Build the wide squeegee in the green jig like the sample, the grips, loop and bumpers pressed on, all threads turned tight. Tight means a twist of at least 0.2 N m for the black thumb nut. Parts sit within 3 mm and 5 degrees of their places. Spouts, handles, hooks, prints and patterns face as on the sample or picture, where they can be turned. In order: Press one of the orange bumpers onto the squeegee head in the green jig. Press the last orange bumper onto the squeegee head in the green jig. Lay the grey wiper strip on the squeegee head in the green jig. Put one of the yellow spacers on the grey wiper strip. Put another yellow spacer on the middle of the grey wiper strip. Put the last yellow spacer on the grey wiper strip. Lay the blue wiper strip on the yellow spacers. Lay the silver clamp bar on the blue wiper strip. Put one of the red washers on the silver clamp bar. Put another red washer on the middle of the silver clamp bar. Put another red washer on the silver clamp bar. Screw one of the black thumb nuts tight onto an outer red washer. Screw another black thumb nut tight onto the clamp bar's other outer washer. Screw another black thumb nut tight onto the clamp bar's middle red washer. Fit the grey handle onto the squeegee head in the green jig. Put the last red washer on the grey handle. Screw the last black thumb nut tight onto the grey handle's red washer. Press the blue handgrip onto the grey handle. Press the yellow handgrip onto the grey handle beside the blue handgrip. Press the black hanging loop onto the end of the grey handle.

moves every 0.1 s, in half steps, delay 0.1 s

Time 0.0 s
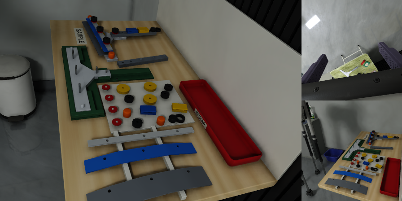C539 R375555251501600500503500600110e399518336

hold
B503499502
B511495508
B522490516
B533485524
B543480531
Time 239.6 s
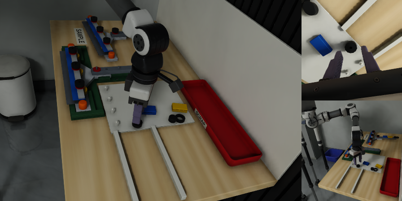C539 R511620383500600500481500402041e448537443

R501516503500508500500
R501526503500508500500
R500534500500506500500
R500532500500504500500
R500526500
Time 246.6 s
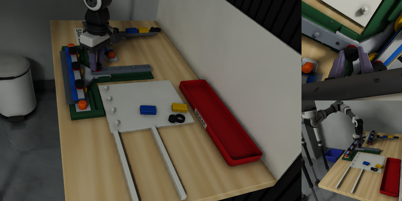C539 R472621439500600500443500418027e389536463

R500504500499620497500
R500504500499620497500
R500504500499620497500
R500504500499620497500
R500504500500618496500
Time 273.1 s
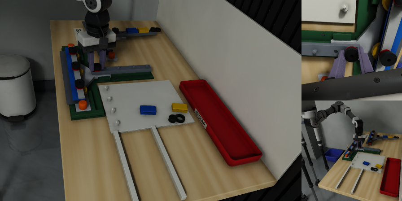C539 R472623439500600501418500443026e389538463

R500500500500496500513
hold
hold
hold
hold
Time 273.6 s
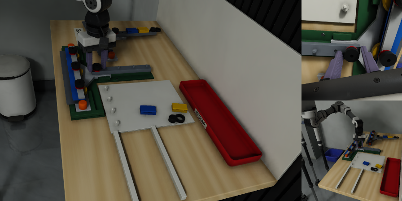C539 R472623439500600501418500442039e389538463

hold
hold
hold
R500480500
R503460497500498500500
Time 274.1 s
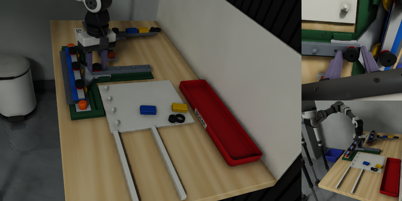C539 R472622439499600501419500442039e389538463

R522452481500484500500
R546454462499466502500
R568474441499450502500
R583496428500438500500
R590508422500434500500
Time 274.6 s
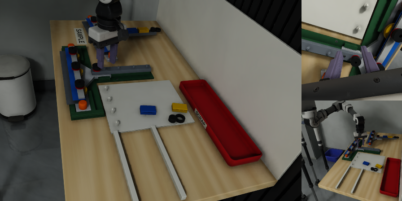C539 R484612429500600500439500421039e399532462

R590510422499434502500
R590508422499432502500
R590510422500434500500
R583518428500444500500
R570524437500456500500
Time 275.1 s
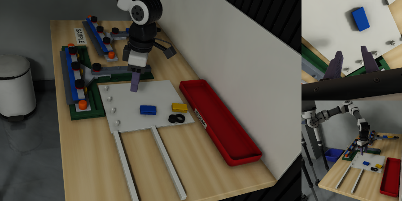C539 R509615407499600500495500400039e430534453

R548528458501474498500
R528526477
R513514491
R503504497500500500500
hold
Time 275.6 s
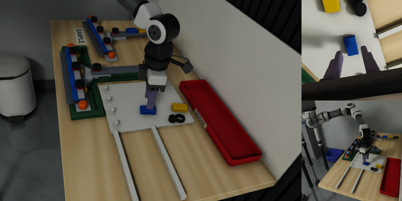C539 R518620399500600500511500401039e444538446

hold
R500512500
R502522501
R502530501
R500530500
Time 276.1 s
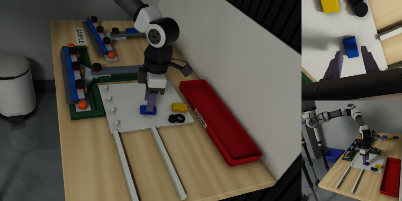C539 R518624399500600500511500401039e445539446

R500526500
R500520500500498500500
R500512500
hold
hold
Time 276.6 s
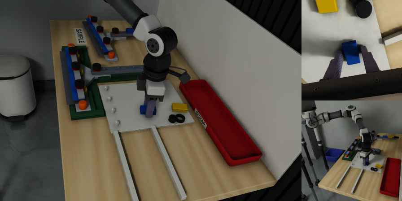C539 R518629399500600500512500401039e446542445

R500498500500500500477
hold
hold
hold
hold
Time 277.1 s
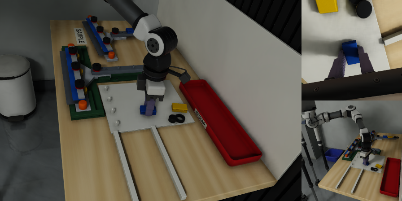C539 R518629399500600500512500401027e446542445

hold
hold
hold
R500482500
R499460502
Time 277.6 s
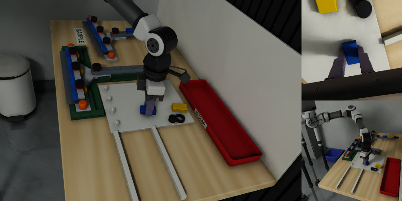C539 R518629399499600500512500401027e446542445

R494434508
R486420520500498500500
R470430548500494500500
R450452576500490500500e422478542
R441470592498488499500e410482543
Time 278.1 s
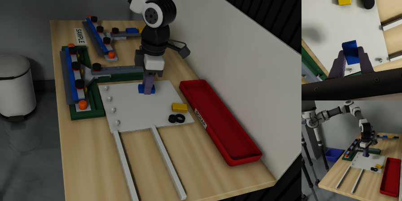C539 R513612407500600500515500401027e439533448

R437480595500488500500e408484538
R437484595500488500500e409486531
R439486595500488500500
R443486588499488502500
R450488576501490503500
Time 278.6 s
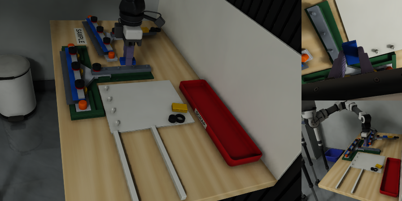C539 R496606433501600500527499404027e413529458

R463492558502492501500
R476494538
R488496517500498500500
R498498505
hold
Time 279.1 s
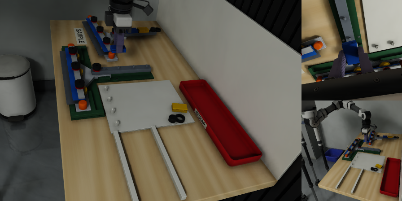C539 R489604444500600500531500405027e401527460

hold
R504516502
R506532505500498500500
R506548505
R507554503500498500500
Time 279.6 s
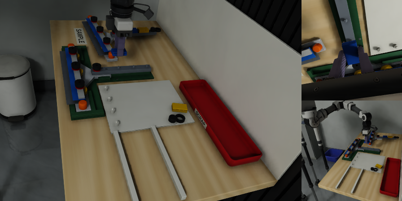C539 R490609444500600500532500405027e403529460

R504546502
R502534501
R500526500
R500524500
R500522500
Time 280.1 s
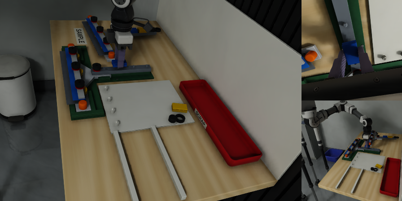C539 R491619445500600500533500406027e405535461

R500518500
hold
R500502500
hold
hold
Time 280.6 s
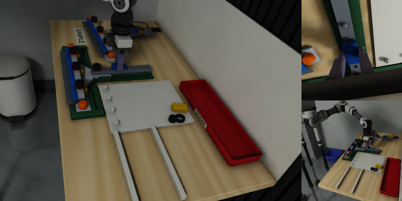C539 R490622445500600500533500406027e406537462

R500506500
R500510500
R500516500
R500520500
R500524500
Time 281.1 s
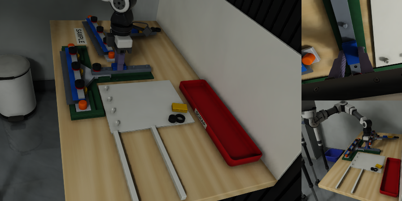C539 R490622445500600500533500406027e406537462

R500530500
R500534500
R500540500
R500544500
R504504502
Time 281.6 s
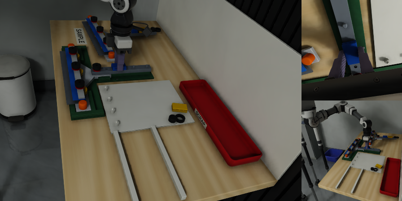C539 R490622445500600500533500406027e406537462

R502504501
hold
hold
hold
hold
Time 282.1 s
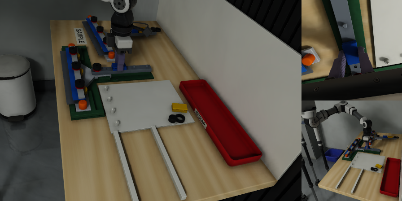C539 R491622445500600500532500405027e406537462

R500502500
R500500500
hold
R500498500
hold
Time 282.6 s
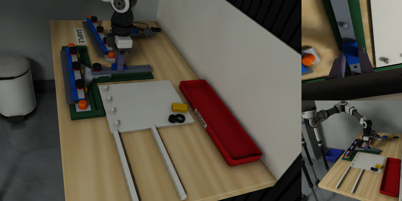C539 R491622445500600500532500405027e406537462

hold
R500498500500498500511
hold
hold
hold
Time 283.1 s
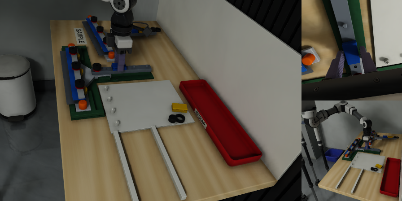C539 R491622445500600500533500406038e406536462

hold
hold
R498480499
R504460495500502500496
R530452478500506500500
R558460458499510502500
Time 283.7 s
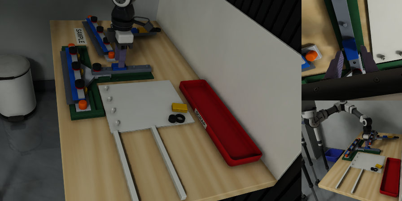C539 R492617444500600500532500405036e405534461

R583478439499516502500
R595498431500518500500
R602508425501520498500
R602510425500520500500
R602508425500520500500
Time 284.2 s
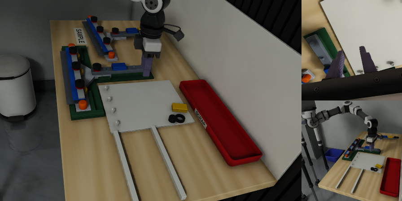C539 R516613426500600500517500401034e428535454

R599510426501518498500
R592516432501516498500
R582524440501514498500
R558528458
R535528476499504497500
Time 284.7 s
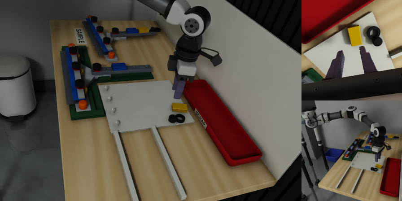C539 R540617408499600500502500400034e454542438

R515518491
R505506498
hold
hold
R500510500
R500522500
